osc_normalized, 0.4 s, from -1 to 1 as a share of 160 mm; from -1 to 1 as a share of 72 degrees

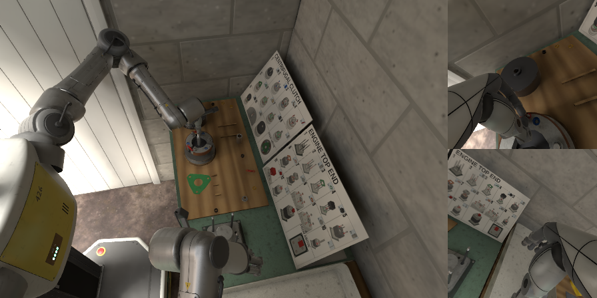R 553 -97 311, 0 0 -100, 100 0 0, 104, tips 9 -10 133, 25 112 135, 7 113 135, -11 113 131. L 473 497 91, 15 -16 -98, 32 -93 20, 0, tips 18 -41 122, 20 -59 123, 7 -48 68, -11 -46 60. Base. Camera 511 -262 1041, 6 57 -82, 100 -7 2

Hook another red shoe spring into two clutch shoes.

[0.000, 0.000, 0.000, 0.000, 0.000, 0.000, -1.00, 0.000, 0.000, 0.000, 0.000, 0.000, 0.000, 0.000, 0.000, 0.000, 0.000, 0.000, 0.000, -0.015, 0.001, 0.012, 0.000, 0.000, 0.000, 1.00, 0.000, 0.000, 0.000, 0.000, 0.000, 0.000, 0.000, 0.000, 0.000, 0.000, 0.000, 0.000, 0.000, 0.000, 0.000]
